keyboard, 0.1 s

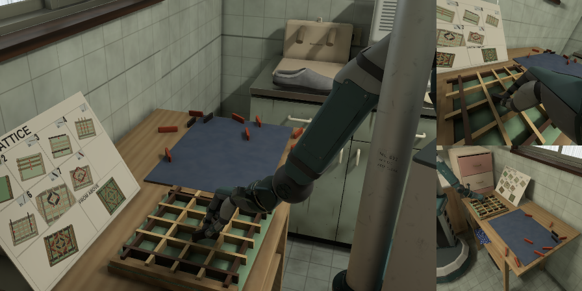R -14 597 781, -52 84 -15, -33 -4 94, 0, tips 15 38 124, 17 56 126, 6 41 63. Base. Camera 662, 1 45 89, 100 -1 0

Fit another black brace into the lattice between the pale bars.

> f1
